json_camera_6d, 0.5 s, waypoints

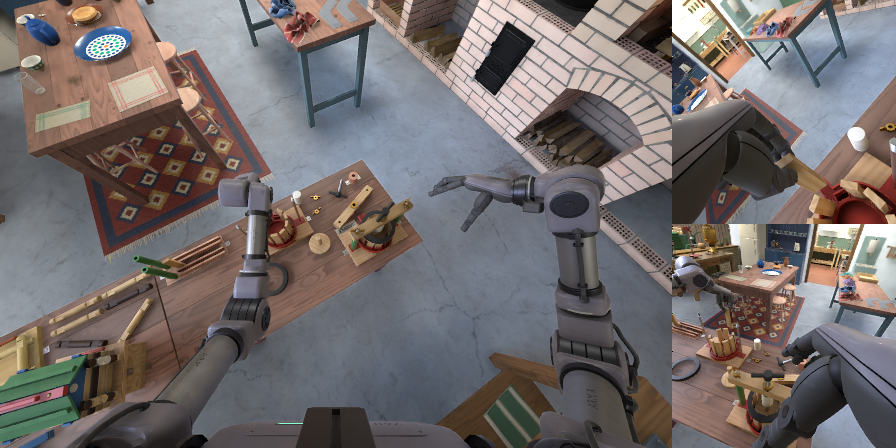R 292 -38 576, -42 55 72, -51 -80 32, 96, tips 15 -12 123, 26 105 124, 5 106 125, -16 106 122, -40 102 103. L -277 -107 814, 1 37 93, 24 90 -36, 6, tips 15 -36 124, 21 -57 125, 5 -56 125, -12 -43 56, -28 -40 51. Base. Head 0 69. Camera 981, 0 -36 -93
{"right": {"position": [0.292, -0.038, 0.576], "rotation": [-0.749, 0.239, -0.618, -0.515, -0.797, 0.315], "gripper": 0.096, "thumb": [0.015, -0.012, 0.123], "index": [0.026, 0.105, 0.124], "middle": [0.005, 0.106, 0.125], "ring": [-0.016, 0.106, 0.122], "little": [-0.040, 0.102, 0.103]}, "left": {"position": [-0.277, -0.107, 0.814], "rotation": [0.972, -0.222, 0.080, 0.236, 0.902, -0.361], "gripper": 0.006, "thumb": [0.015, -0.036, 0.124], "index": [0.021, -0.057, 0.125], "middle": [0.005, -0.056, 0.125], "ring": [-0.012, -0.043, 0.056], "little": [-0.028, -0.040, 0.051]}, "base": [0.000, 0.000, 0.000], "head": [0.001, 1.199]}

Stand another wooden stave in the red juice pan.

{"right": {"position": [0.292, -0.038, 0.576], "rotation": [-0.748, 0.238, -0.619, -0.514, -0.798, 0.315], "gripper": 0.096, "thumb": [0.015, -0.012, 0.123], "index": [0.026, 0.105, 0.124], "middle": [0.005, 0.106, 0.125], "ring": [-0.016, 0.106, 0.122], "little": [-0.040, 0.102, 0.103]}, "left": {"position": [-0.270, -0.076, 0.905], "rotation": [0.983, -0.171, 0.060, 0.181, 0.915, -0.362], "gripper": 0.000, "thumb": [0.018, -0.055, 0.117], "index": [0.020, -0.047, 0.121], "middle": [0.005, -0.048, 0.121], "ring": [-0.012, -0.043, 0.056], "little": [-0.027, -0.039, 0.051]}, "base": [0.000, 0.000, 0.000], "head": [0.001, 1.199]}
